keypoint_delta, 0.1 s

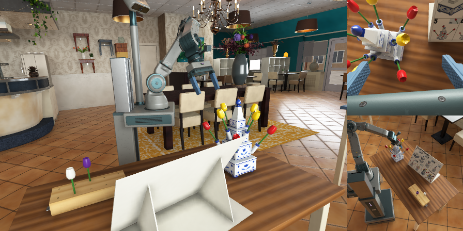R 143 98 830, 33 90 -30, -77 7 -63, 110. Base. Camera 487, -1 24 97, 100 4 0

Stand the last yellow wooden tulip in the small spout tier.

R528476517488511491485493494 B500500500
